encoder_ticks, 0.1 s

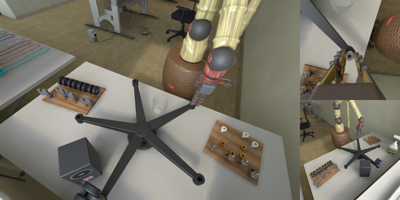R joints -37 0 32 110 1 46 92, 351 243 147, -12 -8 -99, -81 -56 15, 25. Torso joints 184. Base. Camera 851 361 679, -48 -41 -78, -70 71 6
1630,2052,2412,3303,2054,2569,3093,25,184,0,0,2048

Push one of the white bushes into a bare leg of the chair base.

1629,2004,2431,3348,2053,2487,3095,0,184,0,0,2048
